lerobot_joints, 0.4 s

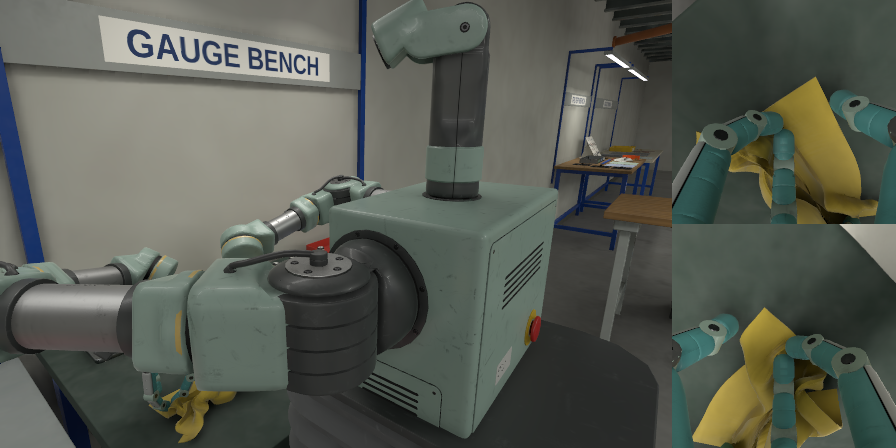R joints 89 14 -104 99 -119 92 60, 453 -8 882, -2 0 -100, -100 3 2, 30, tips 0 -49 147, 9 5 147, -9 5 146. L joints 90 39 -105 110 -121 91 43, 451 177 883, -3 0 -100, 100 -3 -3, 29, tips 0 49 146, 8 -5 147, -8 -5 146. Torso joints 376. Base. Camera -167 452 1372, 62 -74 -26, -77 -64 0
{"right_j1.pos": 89.1, "right_j2.pos": 13.7, "right_j3.pos": -103.5, "right_j4.pos": 98.7, "right_j5.pos": -119.2, "right_j6.pos": 91.6, "right_j7.pos": 59.9, "right_grip.pos": 21, "right_thumb_x.pos": 0.0, "right_thumb_y.pos": -48.8, "right_thumb_z.pos": 146.7, "right_index_x.pos": 8.6, "right_index_y.pos": 5.3, "right_index_z.pos": 146.7, "right_middle_x.pos": -8.6, "right_middle_y.pos": 4.8, "right_middle_z.pos": 146.5, "left_j1.pos": 89.8, "left_j2.pos": 39.0, "left_j3.pos": -104.9, "left_j4.pos": 110.5, "left_j5.pos": -121.0, "left_j6.pos": 91.0, "left_j7.pos": 42.9, "left_grip.pos": 21, "left_thumb_x.pos": 0.0, "left_thumb_y.pos": 49.0, "left_thumb_z.pos": 146.3, "left_index_x.pos": 8.4, "left_index_y.pos": -4.7, "left_index_z.pos": 146.8, "left_middle_x.pos": -8.3, "left_middle_y.pos": -4.8, "left_middle_z.pos": 146.4, "t1.pos": 375.7, "forward.pos": 0.0, "left.pos": 0.0, "turn_left.pos": 0.0}

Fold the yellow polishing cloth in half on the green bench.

{"right_j1.pos": 88.2, "right_j2.pos": 13.7, "right_j3.pos": -104.0, "right_j4.pos": 98.3, "right_j5.pos": -119.8, "right_j6.pos": 90.9, "right_j7.pos": 60.1, "right_grip.pos": 21, "right_thumb_x.pos": 0.0, "right_thumb_y.pos": -49.0, "right_thumb_z.pos": 146.7, "right_index_x.pos": 8.4, "right_index_y.pos": 5.2, "right_index_z.pos": 146.7, "right_middle_x.pos": -8.3, "right_middle_y.pos": 5.1, "right_middle_z.pos": 147.1, "left_j1.pos": 88.7, "left_j2.pos": 38.9, "left_j3.pos": -105.1, "left_j4.pos": 110.0, "left_j5.pos": -121.7, "left_j6.pos": 90.1, "left_j7.pos": 43.2, "left_grip.pos": 21, "left_thumb_x.pos": 0.0, "left_thumb_y.pos": 49.2, "left_thumb_z.pos": 146.3, "left_index_x.pos": 9.0, "left_index_y.pos": -5.0, "left_index_z.pos": 146.8, "left_middle_x.pos": -8.0, "left_middle_y.pos": -5.0, "left_middle_z.pos": 146.9, "t1.pos": 375.7, "forward.pos": 0.0, "left.pos": 0.0, "turn_left.pos": 0.0}
